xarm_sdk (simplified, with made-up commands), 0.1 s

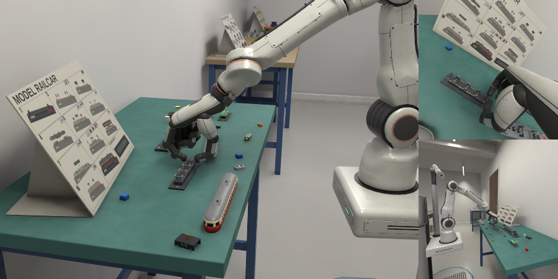R 606 69 17, 0 0 -100, 99 -16 0, 9, tips 25 44 154, 26 85 156, 9 62 98, -14 58 87, -30 57 79. Base. Camera 486 1193 485, 6 -94 -34, -100 -6 0
arm.set_servo_cartesian([606.1, 69.3, 17.0, 179.8, 0.2, 80.9])
arm.set_gripper_position(53)
arm.move_thumb(24.5, 43.7, 154.2)
arm.move_index(25.6, 84.9, 156.1)
arm.move_middle(8.9, 62.1, 97.5)
arm.move_ring(-13.9, 58.0, 86.9)
arm.move_little(-30.5, 56.8, 78.7)
base.move(0.0, 0.0, 0.0)

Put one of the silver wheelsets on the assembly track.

arm.set_servo_cartesian([605.8, 68.8, 19.2, 179.8, 0.2, 80.9])
arm.set_gripper_position(38)
arm.move_thumb(24.6, 44.6, 153.6)
arm.move_index(26.1, 82.6, 155.1)
arm.move_middle(8.8, 62.1, 97.4)
arm.move_ring(-14.0, 58.2, 86.5)
arm.move_little(-29.5, 56.6, 77.9)
base.move(-0.1, 0.0, 0.0)
